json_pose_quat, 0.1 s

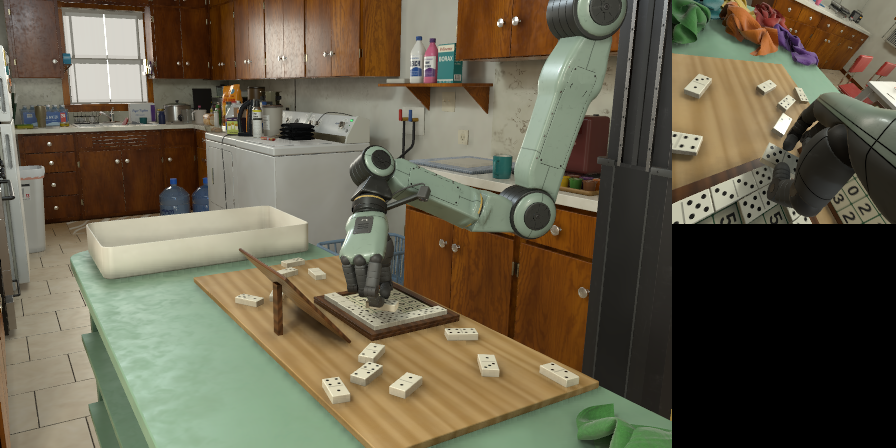R 527 139 68, -13 8 -99, 52 85 -1, 11, tips 22 35 129, 24 75 131, 8 54 76, -14 52 68. Camera 816 1125 446, -20 -95 -22, -98 21 0
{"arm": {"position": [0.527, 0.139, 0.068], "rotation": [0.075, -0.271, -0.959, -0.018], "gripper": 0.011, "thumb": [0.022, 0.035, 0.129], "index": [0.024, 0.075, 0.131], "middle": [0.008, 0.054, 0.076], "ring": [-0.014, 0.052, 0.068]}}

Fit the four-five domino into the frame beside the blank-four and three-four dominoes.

{"arm": {"position": [0.526, 0.121, 0.067], "rotation": [0.073, -0.346, -0.935, -0.022], "gripper": 0.000, "thumb": [0.022, 0.039, 0.127], "index": [0.025, 0.071, 0.129], "middle": [0.008, 0.054, 0.077], "ring": [-0.014, 0.051, 0.068]}}
